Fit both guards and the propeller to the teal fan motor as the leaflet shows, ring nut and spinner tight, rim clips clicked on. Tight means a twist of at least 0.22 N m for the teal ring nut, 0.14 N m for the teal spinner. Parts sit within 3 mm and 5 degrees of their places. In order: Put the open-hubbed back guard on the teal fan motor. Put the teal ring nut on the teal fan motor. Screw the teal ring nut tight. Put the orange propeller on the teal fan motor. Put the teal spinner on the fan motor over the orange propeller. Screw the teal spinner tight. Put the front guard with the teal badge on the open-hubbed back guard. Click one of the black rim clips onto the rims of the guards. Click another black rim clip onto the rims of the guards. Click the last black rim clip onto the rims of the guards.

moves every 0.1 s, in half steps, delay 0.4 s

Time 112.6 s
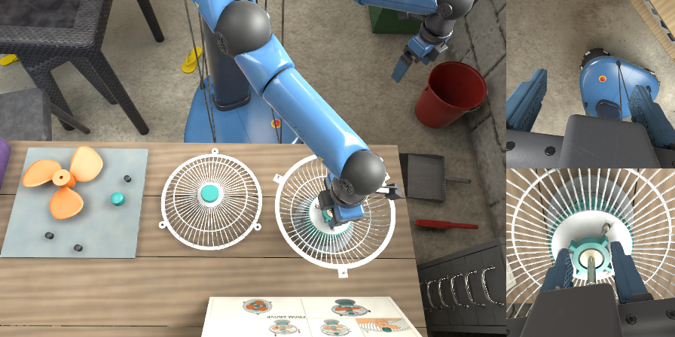C567 R544702308500600500483500599059e496628370 L609708409500600500417500444094e555674463

R500500502500410500500
R500498502500392500500
R500498500500390500500
R500498500500390500500
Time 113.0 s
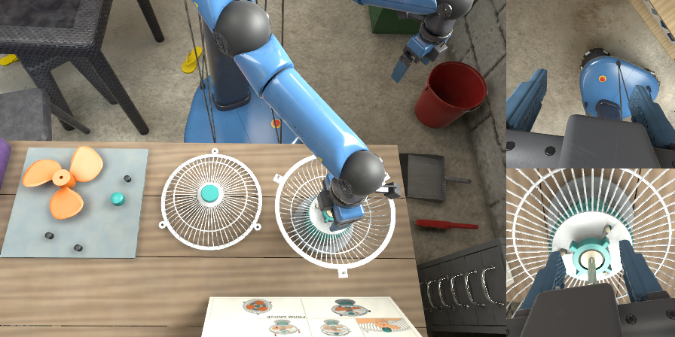C567 R544702308500600500475500597063e496628370 L609708409500600500417500444094e555674463

R500500502500390500500
R500500502500388500500
R500500500500388500500
R498500500500390500500
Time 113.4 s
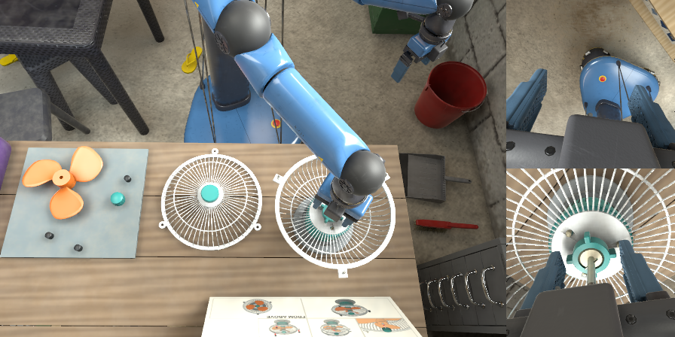C567 R545702308500600500412500548063e496628370 L609708409500600500417500444094e555674463

R498498500500390500500
R500498500500390500500
R500498500500388500500
R500500502500388500500
